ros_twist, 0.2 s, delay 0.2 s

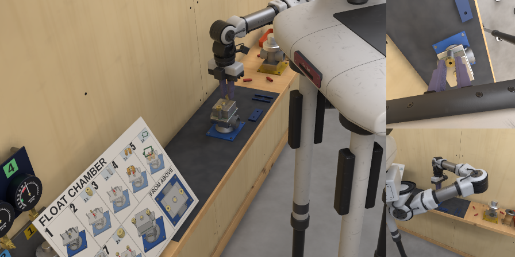R 471 266 124, 0 0 -100, -80 -60 0, 18. Base. Camera -895 643 1004, 80 -14 -58, -25 -96 -10

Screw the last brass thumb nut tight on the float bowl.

twist: {linear: {x: 0.000, y: -0.002, z: 0.000}, angular: {x: 0.00, y: -0.01, z: -2.05}}
gripper: {position: 0.000}
cmd_vel: {linear: {x: 0.000, y: 0.000}, angular: {z: 0.00}}
